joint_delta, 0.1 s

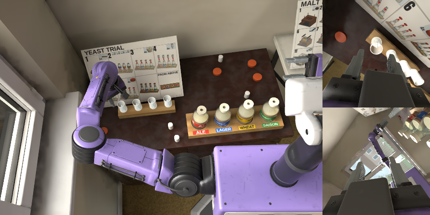R joints 123 52 26 99 59 -79 16, 491 -144 274, -1 100 0, -57 -1 -82, 57. L joints 148 72 13 88 -49 -84 62, 467 536 145, 0 0 -100, 58 -81 0, 55. Torso joints 746. Base. Camera -134 226 1193, 46 10 -88, 1 -99 -11

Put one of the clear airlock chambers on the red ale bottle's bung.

R499500500500500499500500 L479500508495495514491500 B500500500
